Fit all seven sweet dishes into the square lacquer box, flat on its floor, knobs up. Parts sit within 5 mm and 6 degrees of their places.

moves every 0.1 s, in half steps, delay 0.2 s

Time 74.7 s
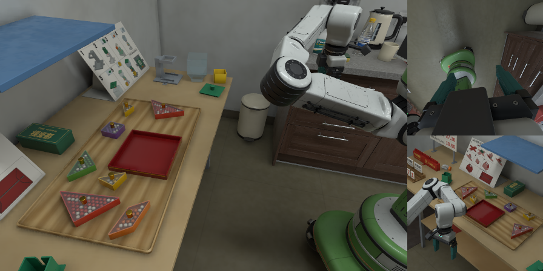C539 R611604451513598511505488599094e549569386

hold
R500496500
R500484500e500484500
R500468500e500468500
R500454500e500456500
R500446500e501452502
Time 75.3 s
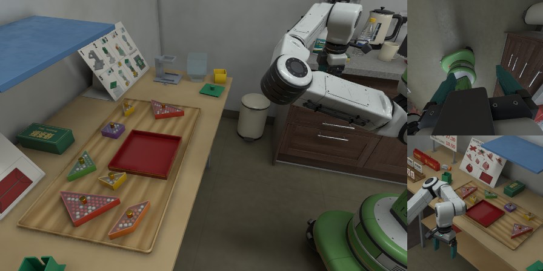C539 R611600451513598511505488599094e549565386

R500448500e501450502
R502452499e500452500
R502452499e500452500
R501452502e500454500
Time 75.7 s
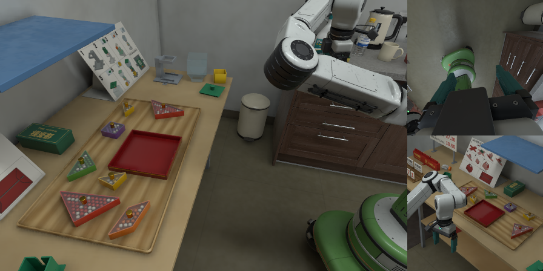C539 R611590451513599511505488599094e549555386

R501458502e500458500
R500462500e500462500
R500462500e500462500
R500466500e499464498
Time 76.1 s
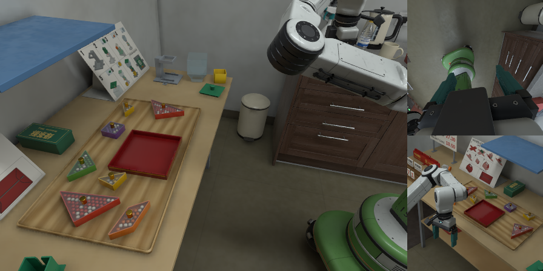C539 R611580451513598511505488599094e550546386

R500478500e497472500
hold
R500498500
hold
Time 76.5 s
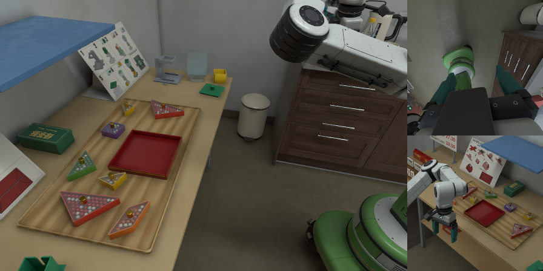C539 R611576451513598511505488599094e549540386

hold
hold
B501500500
B504498500
B508495500
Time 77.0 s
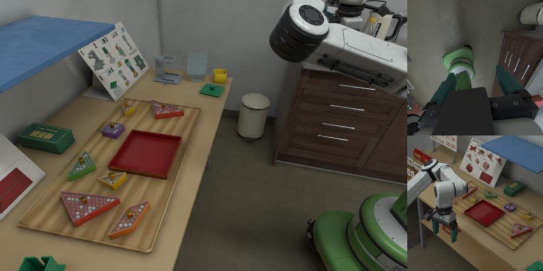C539 R611576451513598511505488599094e549540386

B513492500
B518490500
B522488500
B526485500
